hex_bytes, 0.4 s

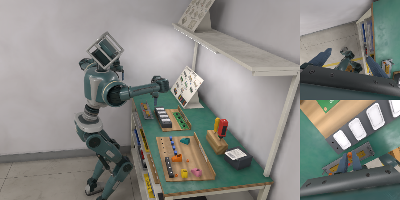R 90 895 1857, 0 100 0, -16 0 -99, 15. L -268 814 2189, 1 100 0, 96 -1 -27, 110. Base. Camera 997, 2 42 91, 100 -5 0

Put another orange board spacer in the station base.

55F3958047FB7FA571E4C800800800800800800000800800800
